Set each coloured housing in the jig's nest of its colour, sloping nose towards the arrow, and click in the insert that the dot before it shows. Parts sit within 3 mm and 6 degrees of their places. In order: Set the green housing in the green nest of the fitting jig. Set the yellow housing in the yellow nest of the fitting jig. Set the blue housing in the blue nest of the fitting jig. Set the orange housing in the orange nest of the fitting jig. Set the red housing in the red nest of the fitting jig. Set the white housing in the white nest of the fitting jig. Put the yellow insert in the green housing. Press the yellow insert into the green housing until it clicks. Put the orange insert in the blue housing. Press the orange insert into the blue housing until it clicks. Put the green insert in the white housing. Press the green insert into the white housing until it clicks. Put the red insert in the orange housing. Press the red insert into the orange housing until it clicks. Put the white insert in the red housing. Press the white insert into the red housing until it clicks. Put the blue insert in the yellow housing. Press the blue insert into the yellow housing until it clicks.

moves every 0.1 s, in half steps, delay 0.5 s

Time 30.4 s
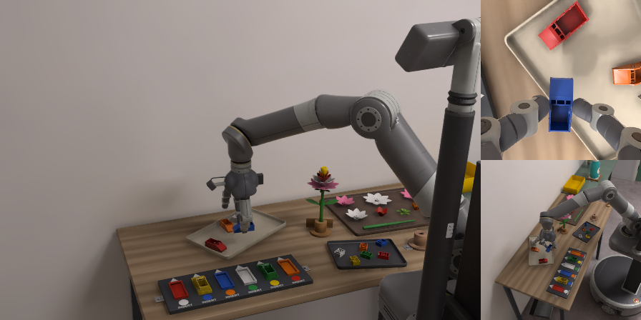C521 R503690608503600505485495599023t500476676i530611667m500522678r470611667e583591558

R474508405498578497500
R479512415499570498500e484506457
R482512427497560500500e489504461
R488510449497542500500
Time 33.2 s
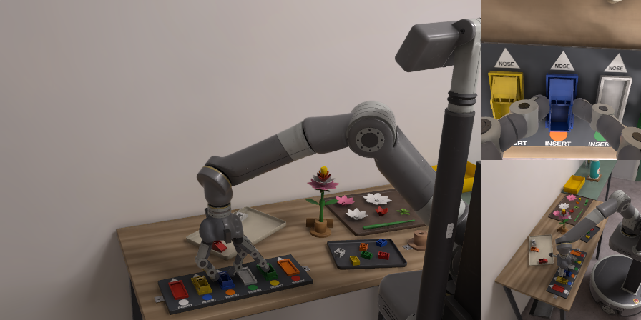C521 R491701559504600500594496535023t500476676i530611667m500522678r470611668e574592530

R501496502i500510493r500510493
R501484502i500511492r500511492
R501472502i500507494r500507494
R501462509i500504496r500504496
R500458524502498499500
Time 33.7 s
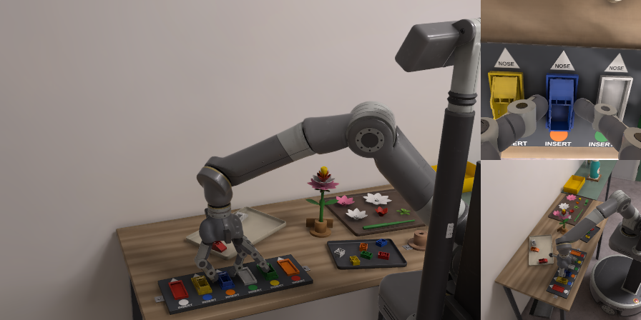C521 R491701559504600500594496535029t500473676i530611667m500525679r470611668e574592530

R500466552502496499500i500505496r500505496
R500478576499496498500
R502490599499496498500
R502498614500494500500i500501499r500501499
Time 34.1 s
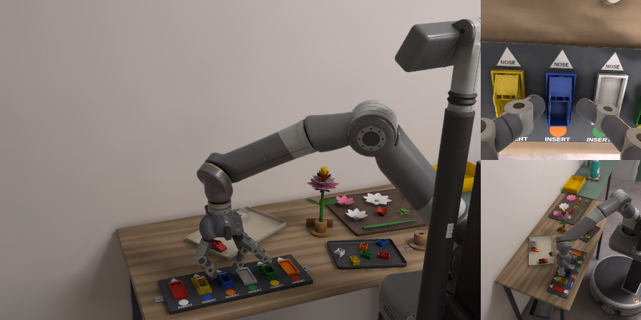C521 R491698559504600500594496535034t500470676i530622659m500527679r470622659e575591530

R504500620500494500500
R503500621501494502500
R501502619501494502500
R503504621503494500500
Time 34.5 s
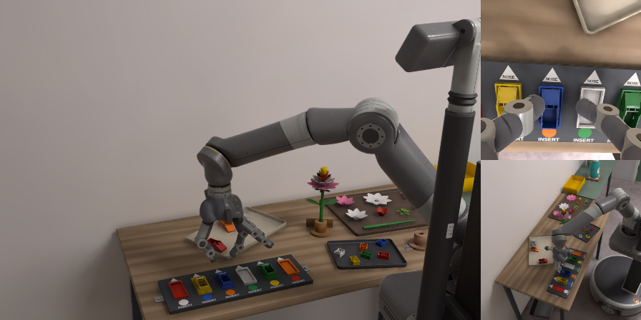C521 R491690570504600501593495537034t500470676i530623658m500527679r470623658e575591534

R503510621503494500500
R502516614500494500500
R503522604500494500500
R501526585501496502500
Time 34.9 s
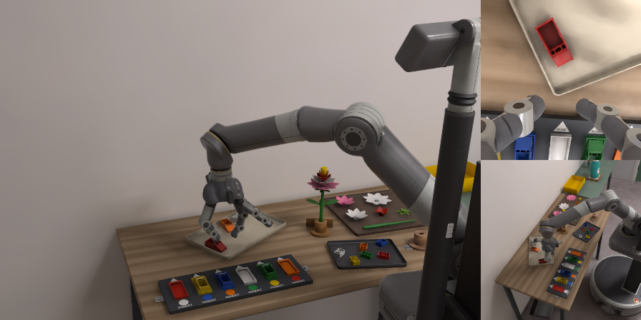C521 R491690596505600501591495541034t500470676i530625657m500527679r470625657e571597547

R501522556
R500514532501498502500
hold
R500500503
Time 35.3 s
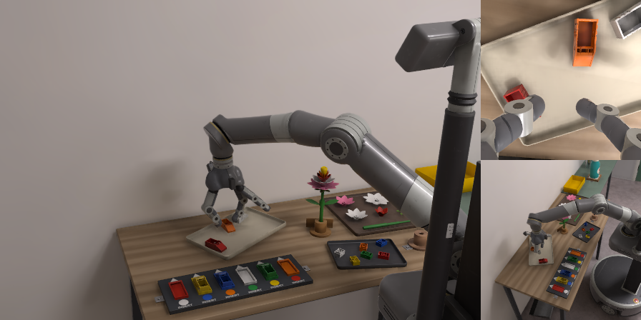C521 R492692622505600502589495545034t500470676i530625657m500527679r470625657e566609562

hold
hold
R500512500
R500526500
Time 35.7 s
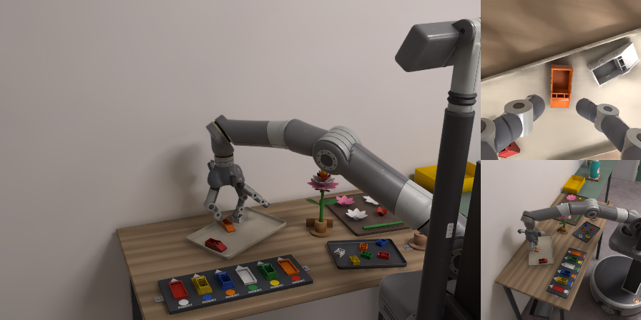C521 R492697636505600501588495548034t500470676i530625657m500527679r470625657e564619572

R500528500
R502522499
hold
hold
